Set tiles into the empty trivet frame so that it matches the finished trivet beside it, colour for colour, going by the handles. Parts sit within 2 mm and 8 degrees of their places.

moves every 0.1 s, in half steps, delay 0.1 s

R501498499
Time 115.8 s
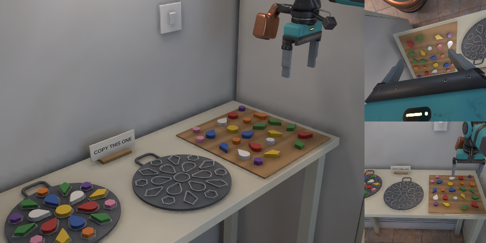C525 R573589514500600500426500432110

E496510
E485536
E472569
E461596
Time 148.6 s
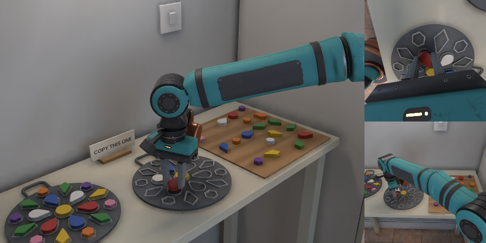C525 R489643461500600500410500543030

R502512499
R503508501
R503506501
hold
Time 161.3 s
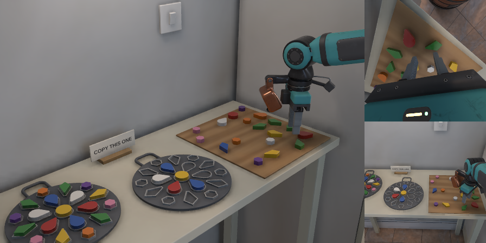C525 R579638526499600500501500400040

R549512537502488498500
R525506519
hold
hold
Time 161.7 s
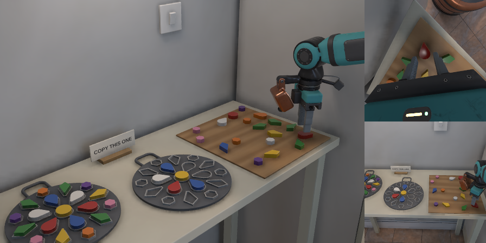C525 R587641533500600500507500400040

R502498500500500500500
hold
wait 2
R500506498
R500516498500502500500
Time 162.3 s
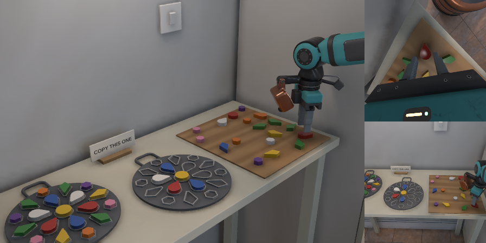C525 R587641533500600500507500400040

R500524498
R502526498
R502522500
R502516500
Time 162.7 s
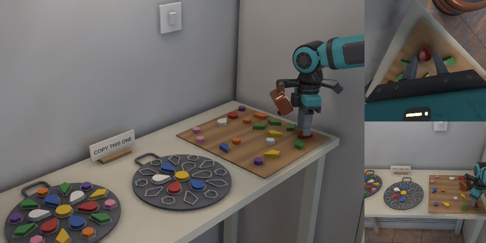C525 R587644533500600500507500400040

R502510500
hold
hold
R500498498500500500460
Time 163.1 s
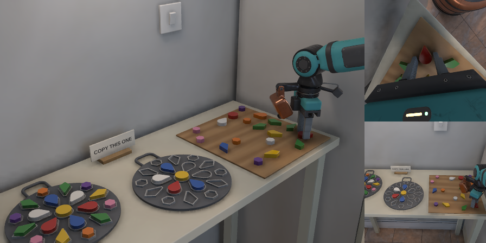C525 R587647533500600500507500400040

hold
hold
hold
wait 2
R502490498
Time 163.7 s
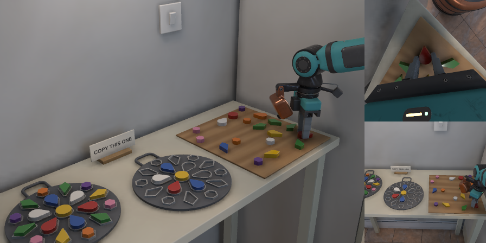C525 R587647533500600500507500400030

R500478498
R496462496500506500500
R487450489500514500500
R466452474500538500500
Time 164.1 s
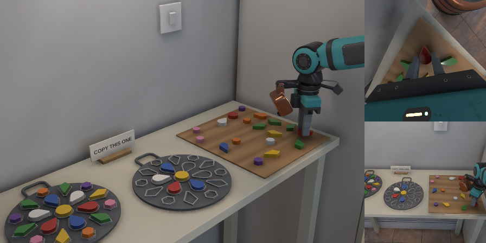C525 R586643533500600500505500400030

R440460458500562500500
R416474441500584500500
R400486430500600502500
R390494422500610502500
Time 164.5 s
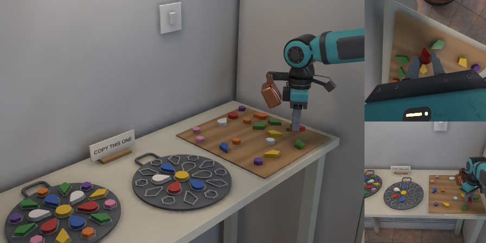C525 R577637526501600500471500404030

R385496417501616502500
R383498417499618503500
R383498417498620501500
R384498417499620502500
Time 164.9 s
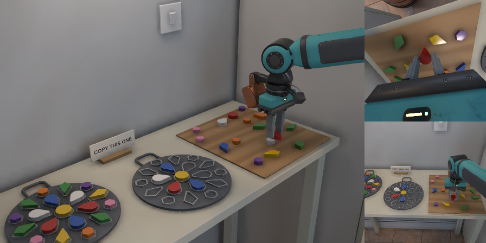C525 R558637514500600500420501441030

R383498416499620502500
R383498416499620502500
R383498417500620502500
R384500418500620502500
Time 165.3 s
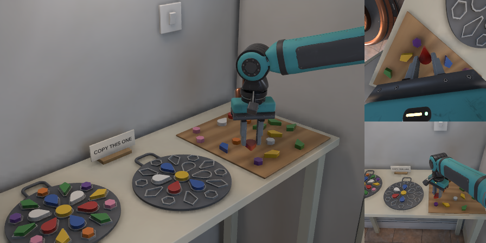C525 R539637500500600500400500503030

R384504417498620500500
R385510419498618501500
R389516423498616501500
R406518434498604501500
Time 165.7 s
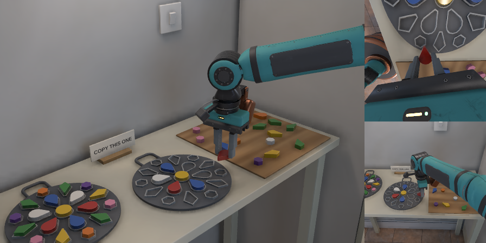C525 R520638487500600500424500565030

R430518449499588501500
R457512468499560502500
R479506484499536502500
hold
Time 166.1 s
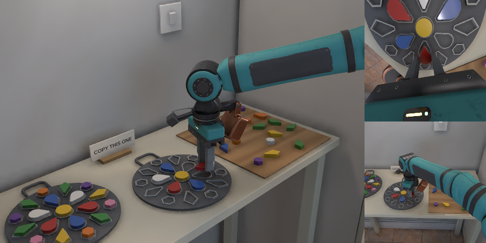C525 R509641479500600500461500592030

hold
hold
hold
R502502501
R502508501
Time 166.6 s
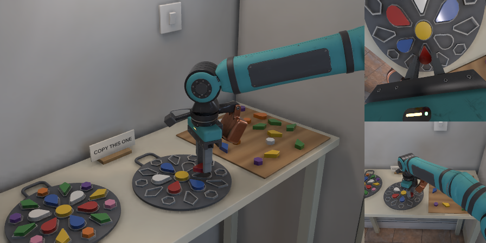C525 R508642479500600500465500594030

R502514501
R502516501
R504516501
R504514501
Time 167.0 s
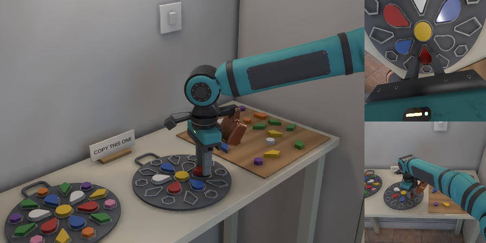C525 R508644479500600500465500594030

R504510501
R503506499
hold
hold
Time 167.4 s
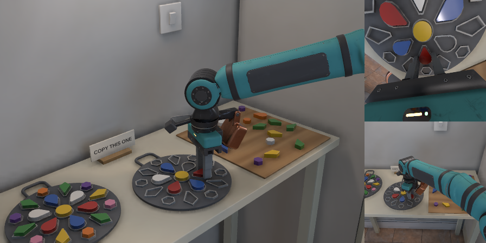C525 R508646479500600500465500594030

R502500501500500500514
R502498501500500500507
hold
hold
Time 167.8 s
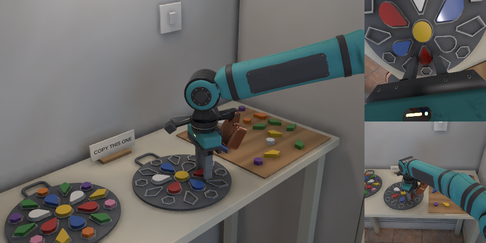C525 R508647479500600500465500594037

R503496499
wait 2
R503488499
R502478501
R503460508
R507448520
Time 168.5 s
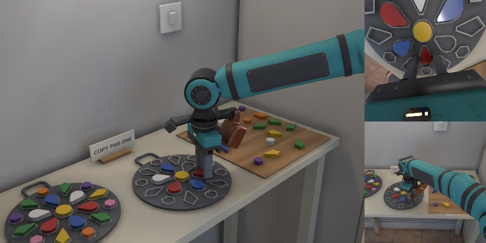C525 R508645479500600500465500594037

R516448549500496500500
R521456581500492500503
R529474614500488500500
R533486638500484500500
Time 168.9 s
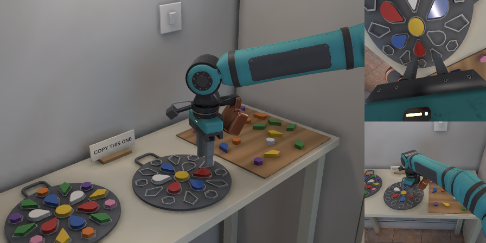C525 R509638485500600500463500593040

R539494651502484501500
R540496656502482501500
R541498657502482501500
R541498658500482500500
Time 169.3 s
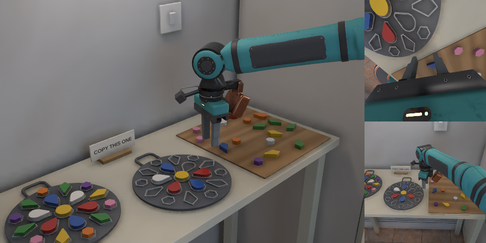C525 R514637508500600500455500589040

R540502658501484498500
R540506659503484499500
R540512655503484499500
R539514648502484501500
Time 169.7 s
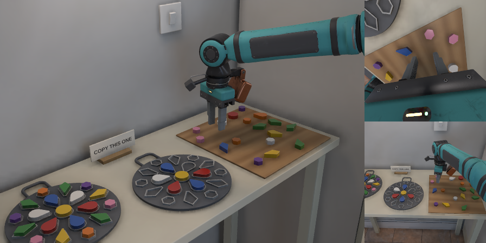C525 R520637533500600499447501585040

R533518623502486501500
R524516595502488501500
R515512558503492500500
R508508529
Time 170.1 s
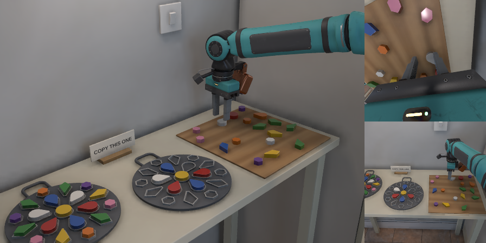C525 R525640554499600499440500580040

hold
R503500502500498500500
hold
hold
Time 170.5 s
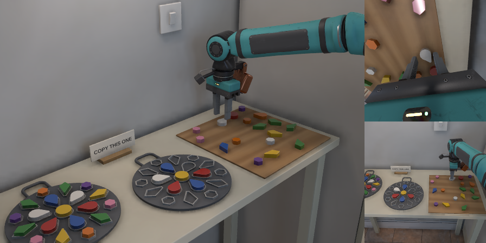C525 R526641558500600500438500579040

hold
R501504498
R502512501
R502522501
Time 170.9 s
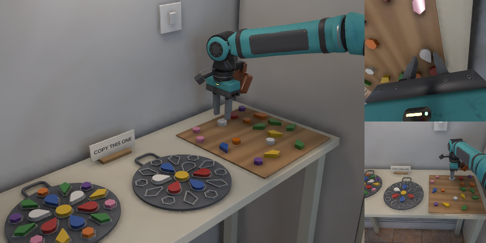C525 R526642558500600500438500578040

R502524501
R503522500
R501516498
hold
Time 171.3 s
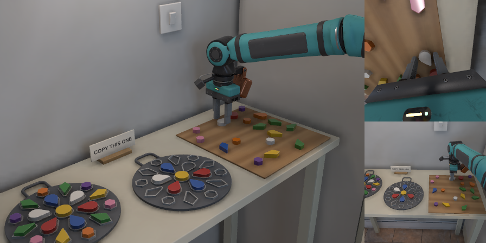C525 R526646558500600500438500578040

hold
hold
R503498500500500500460
hold
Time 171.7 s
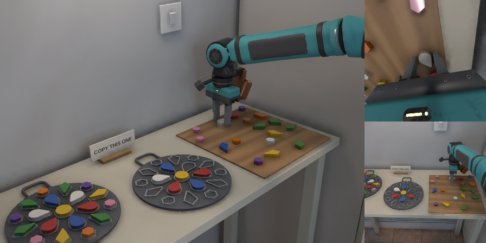C525 R526646558500600500438500578040

hold
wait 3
R501488498
R501478498
R501462496500494500500
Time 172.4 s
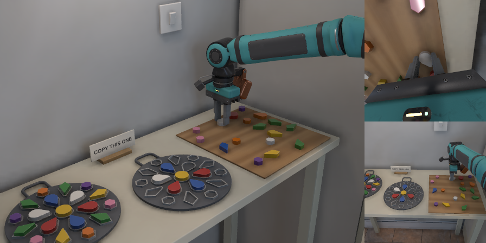C525 R526646558500600500438500578030

R497452490500486500500
R490452474500464500500
R484460457500442500500
R476474437500416500500
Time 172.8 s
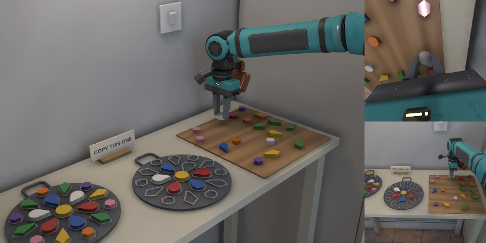C525 R525640556500600500429500571030

R471484426500400500500
R469492419500390500500
R467496418500388500500
R469498418501386502500
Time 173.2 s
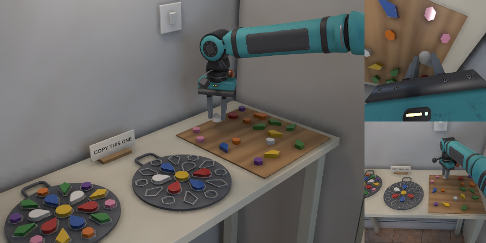C525 R520637545501600500403501524030

R469498418498386502500
R468498416498386502500
R467496417498386500500
R469496418500386500500
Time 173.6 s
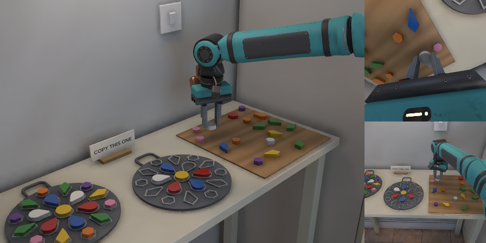C525 R515637531500600500408500461030

R469496418500386500500
R470496417499386502500
R468496417499386501500
R468498418498386501500
